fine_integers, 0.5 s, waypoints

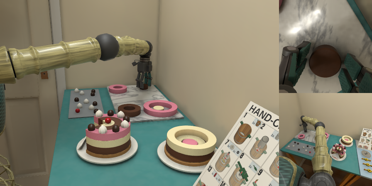R 982 50 28, -1 1 -100, 96 27 -1, 64. Camera 105 -1199 481, 53 79 -32, 83 -55 2
98163,5031,2830,-18940,-24890,26,6386

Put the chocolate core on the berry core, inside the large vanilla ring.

98107,5061,2749,-18924,-24871,-101,4258
